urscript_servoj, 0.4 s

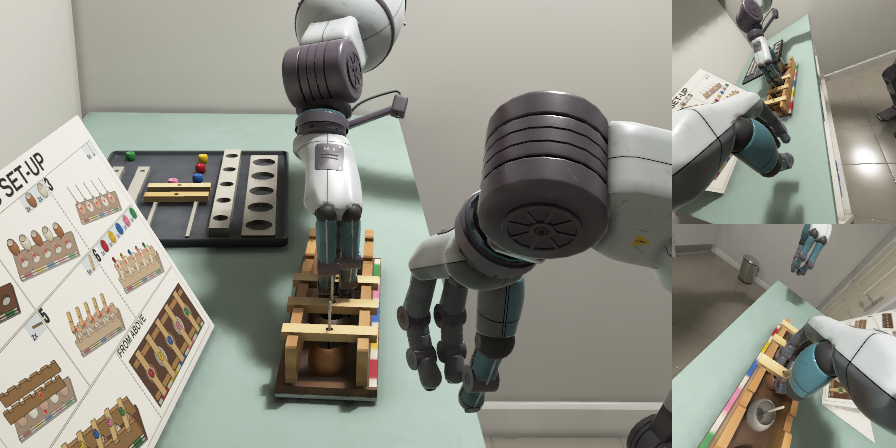R joints 88 39 -101 98 92 -36 -23, 646 -12 69, 2 3 -100, 26 97 3, 20, tips 21 37 153, 34 79 155, 9 77 155. L joints 48 54 -32 92 94 -82 -61, 638 349 141, 0 0 -100, -15 99 0, 20, tips 21 -38 153, 30 -78 155, 6 -78 154. Torso joints 554. Base. Camera 923 974 559, -25 -89 -38, -96 26 2
servoj([1.5374, 0.6821, -1.7665, 1.7017, 1.5983, -0.6205, -0.3989]) # right
rq_move(212) # right
set_thumb([0.021, 0.037, 0.153]) # right
set_index([0.034, 0.079, 0.155]) # right
set_middle([0.009, 0.077, 0.155]) # right
servoj([0.8331, 0.9432, -0.5659, 1.5986, 1.6491, -1.4337, -1.0574]) # left
rq_move(213) # left
set_thumb([0.021, -0.038, 0.153]) # left
set_index([0.030, -0.078, 0.155]) # left
set_middle([0.006, -0.078, 0.154]) # left
set_torso([0.554])
set_base([0.000, 0.000, 0.0000])

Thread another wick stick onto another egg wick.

servoj([1.5530, 0.6897, -1.7594, 1.7185, 1.5922, -0.6337, -0.3727]) # right
rq_move(203) # right
set_thumb([0.021, 0.036, 0.153]) # right
set_index([0.034, 0.080, 0.155]) # right
set_middle([0.009, 0.081, 0.155]) # right
rq_move(212) # left
set_base([0.000, 0.000, 0.0001])
